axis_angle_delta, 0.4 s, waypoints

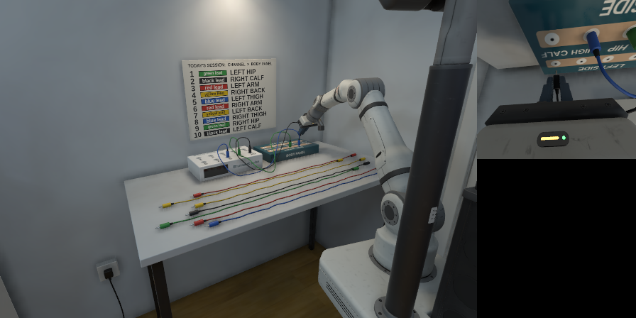R 841 -85 101, 64 13 -76, -20 98 0, 12. Base. Camera -399 573 427, 92 -22 -32, -24 -97 -4

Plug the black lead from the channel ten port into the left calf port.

position: 0.0 0.0 -1.1; rotation: -0.81 0.43 0.41 0.1; gripper: 0.0
base: 0.0 0.0 0.0
